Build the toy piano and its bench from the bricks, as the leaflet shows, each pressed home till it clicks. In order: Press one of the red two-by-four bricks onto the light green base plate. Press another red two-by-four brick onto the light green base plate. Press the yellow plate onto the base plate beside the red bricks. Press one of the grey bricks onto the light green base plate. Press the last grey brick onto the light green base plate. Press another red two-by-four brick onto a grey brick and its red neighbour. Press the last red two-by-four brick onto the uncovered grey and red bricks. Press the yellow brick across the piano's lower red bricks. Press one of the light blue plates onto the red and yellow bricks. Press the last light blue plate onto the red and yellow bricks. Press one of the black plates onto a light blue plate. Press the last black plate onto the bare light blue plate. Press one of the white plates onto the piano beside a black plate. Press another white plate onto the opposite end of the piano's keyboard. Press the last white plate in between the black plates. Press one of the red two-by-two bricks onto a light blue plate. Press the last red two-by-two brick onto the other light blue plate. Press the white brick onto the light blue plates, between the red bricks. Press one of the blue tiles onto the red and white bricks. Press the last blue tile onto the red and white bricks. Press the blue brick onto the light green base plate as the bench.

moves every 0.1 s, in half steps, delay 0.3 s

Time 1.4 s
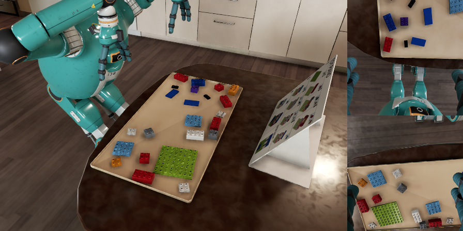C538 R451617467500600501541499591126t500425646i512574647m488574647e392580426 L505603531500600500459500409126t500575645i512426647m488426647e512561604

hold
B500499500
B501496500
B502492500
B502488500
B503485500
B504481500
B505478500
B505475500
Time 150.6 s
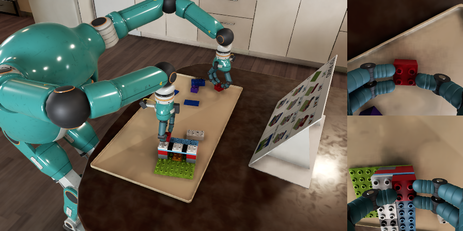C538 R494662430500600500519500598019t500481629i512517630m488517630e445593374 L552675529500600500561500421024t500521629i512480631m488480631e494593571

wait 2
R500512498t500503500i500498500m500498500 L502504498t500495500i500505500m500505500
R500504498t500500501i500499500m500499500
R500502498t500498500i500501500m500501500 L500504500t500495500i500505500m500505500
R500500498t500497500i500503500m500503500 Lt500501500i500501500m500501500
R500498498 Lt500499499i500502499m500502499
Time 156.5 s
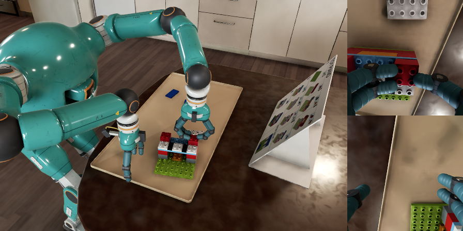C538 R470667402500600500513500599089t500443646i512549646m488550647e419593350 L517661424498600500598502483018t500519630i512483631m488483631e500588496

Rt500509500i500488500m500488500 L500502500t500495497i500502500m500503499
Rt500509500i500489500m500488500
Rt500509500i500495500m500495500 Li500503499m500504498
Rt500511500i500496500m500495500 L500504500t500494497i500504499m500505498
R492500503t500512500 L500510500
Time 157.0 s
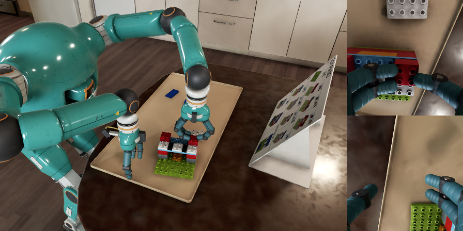C538 R470667402500600500513500599060t500455646i512532647m488533647e419593350 L517662424498600500598502483018t500519630i512483631m488483631e500588496

R485500506500498500500t500505500i500499500m500499500 L500518500
R483500508t500503499i500496499m500496499 L500524500
R483500508t500503500i500499500m500499500 L500524500
R489502505t500503500i500499500m500498500 L500524500
Rt500506499i500497499m500497499 L500524500
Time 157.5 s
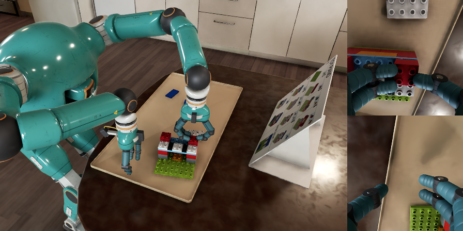C538 R468667403500600500512500599042t500468646i512527646m488527647e418593350 L517663424498600499598501483018t500519629i512483630m488483630e501588496

Rt500501500i500500501m500500501
Rt500502500i500501500m500501500
Ri500502501
hold
hold
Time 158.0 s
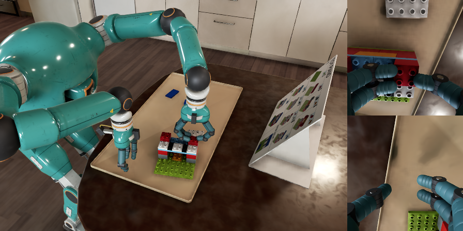C538 R465667405500600500512500599036t500473645i512526647m488526646e417593350 L517663424499600499599501483019t500519629i512483630m488483630e501589496

hold
R504500498
hold
R504502498
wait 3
L500514500t500497499i500503499m500503499
L500504500t500499500i500501500m500501500
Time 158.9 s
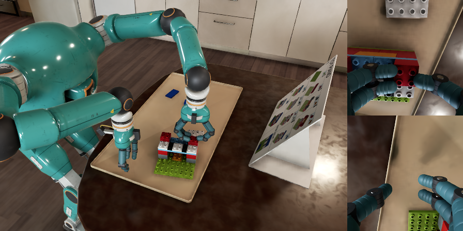C538 R466667404500600500512500599036t500473645i512526647m488526646e417593350 L517663424499600499599501483019t500519629i512483630m488483630e501589496

L500502500t500501500i500499500m500499500
L500500500t500503500i500497500m500497500
L500498500t500504500i500496500m500496500
L500496500t500503500
L500486500
R502498502 L498480504i500499501
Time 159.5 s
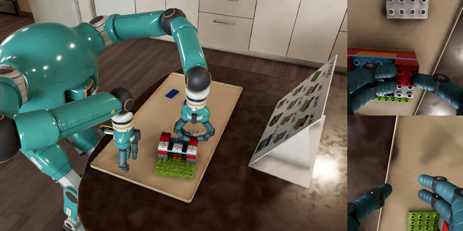C538 R466667404500600500512500599036t500473645i512526647m488526646e417593350 L517663424498600500598502483023t500521629i512481630m488481630e501588496

R511492509 L495484527500504500500t500501501i500499501m500499501
R524486519 L490494553500508500500
R538478530 L485504578500510500500
R549470539e548486535 L482512591500510500500
R558462548e555480546 L480514595500510500500e510484593
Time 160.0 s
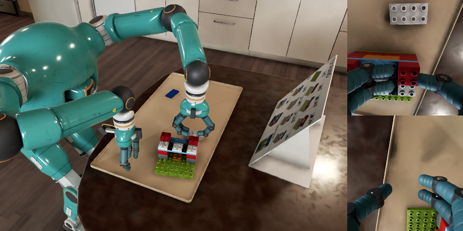C538 R469665406500600500512500599036t500473645i512526647m488526646e420592351 L516659430498600500598502480028t500523629i512479631m488478631e502585502

R566460553e560484554 L479514599500512500500e504484592
R571466554e561488558 L479514599500514500500
R571476554 L481514597502512500500
R573490556 L479514597502512502500
R573504558 L479516597502512502500
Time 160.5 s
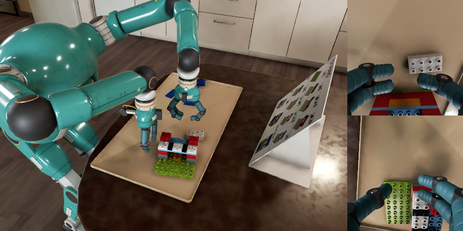C538 R485656419500600500512500599036t500473645i512526647m488526646e435589364 L511663456499600499595500469028t500524630i512478631m488478631e504581528

R573514558 L479516599502512500500
R573522558e551518579 L481514599500512500500
R571526556 L481514597500512500500
R568528553 L479514597500512500500
R557534544 L479516597502512500500
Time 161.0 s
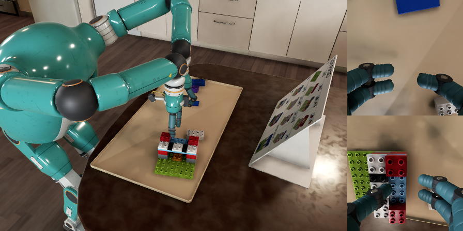C538 R505657435499600500512500599036t500473645i512526647m488526646e451592384 L505666484499600500591500458028t500524630i512478631m488478631e499582554

R544536533 L480514595502512500500
R531530523 L481510583502512500500
R520522516 L483510568500510500500
R511512509 L490508551500506500500
R504504502500500500500 L494506535
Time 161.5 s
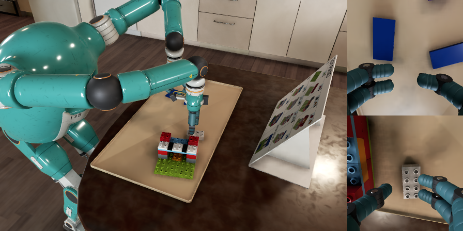C538 R519665446500600500512500599036t500473645i512526647m488526646e459599401 L500670507500600500586500449028t500524630i512478631m488478631e489586575

L496502519502502500500
hold
hold
hold
hold
